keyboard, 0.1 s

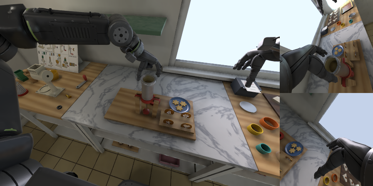R 345 220 300, 0 100 0, 25 0 97, 81, tips 13 -10 103, 18 89 104, 3 90 105, -11 90 102, -24 88 86. L 35 273 364, -1 100 0, -93 -1 -36, 75, tips 13 4 104, 20 -83 106, 5 -83 105, -8 -35 53, -18 -33 49. Base. Head 14 46. Camera 1360, 0 72 70, 100 0 0

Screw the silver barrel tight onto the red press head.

L> f1 q10
